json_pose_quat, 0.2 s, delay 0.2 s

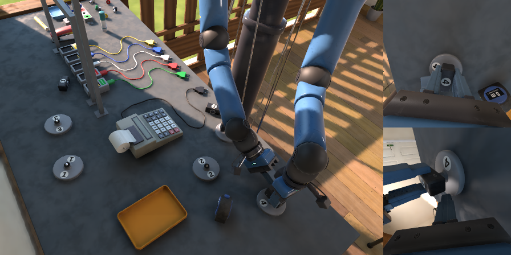R 497 258 896, 24 81 -53, -14 -52 -85, 0. L 557 267 922, 1 0 -100, 81 -58 1, 28. Base. Camera 1015 114 1678, -60 -19 -78, -41 91 9
{"right": {"position": [0.497, 0.258, 0.896], "rotation": [0.477, -0.867, 0.122, -0.073], "gripper": 0.000}, "left": {"position": [0.557, 0.267, 0.922], "rotation": [0.002, 0.890, 0.457, 0.004], "gripper": 0.028}, "base": [0.000, 0.000, 0.000]}

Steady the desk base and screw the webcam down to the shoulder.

{"right": {"position": [0.497, 0.258, 0.886], "rotation": [0.469, -0.872, 0.124, -0.068]}, "left": {"position": [0.561, 0.260, 0.921], "rotation": [0.000, 0.988, 0.156, -0.001], "gripper": 0.000}}
